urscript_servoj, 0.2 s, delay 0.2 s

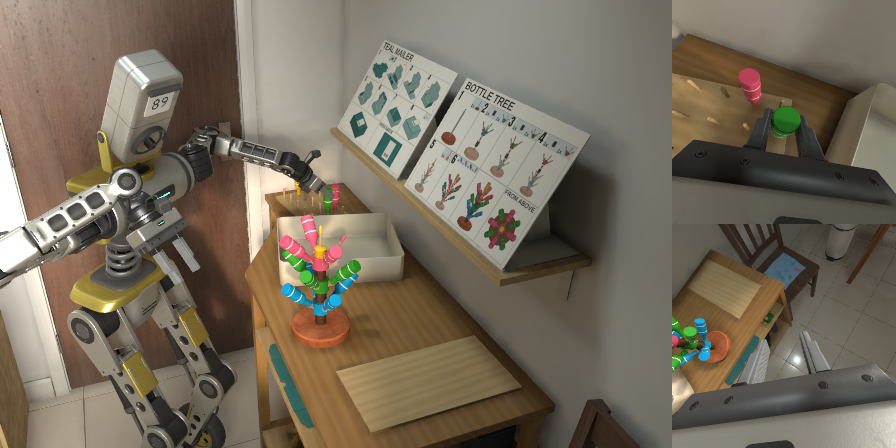R joints 129 70 -91 132 -89 90 62, 391 -250 374, 61 0 -79, -1 -100 0, 43. L joints 103 127 -115 107 -140 46 56, 237 695 115, 41 59 -70, 82 -58 -1, 32. Torso joints 396. Base. Camera 1117 -1055 1047, -38 79 -47, 90 44 1
servoj([2.2497, 1.2208, -1.5800, 2.3034, -1.5556, 1.5773, 1.0881]) # right
rq_move(154) # right
servoj([1.7908, 2.2195, -2.0089, 1.8655, -2.4375, 0.8018, 0.9820]) # left
rq_move(180) # left
set_torso([0.396])
set_base([0.000, 0.000, 0.0000])

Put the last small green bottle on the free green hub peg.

servoj([2.2507, 1.2215, -1.5792, 2.3026, -1.5544, 1.5779, 1.0868]) # right
servoj([1.7072, 2.2663, -1.8675, 1.9078, -2.2583, 0.7526, 0.7850]) # left
rq_move(194) # left
set_base([0.000, 0.000, 0.0003])
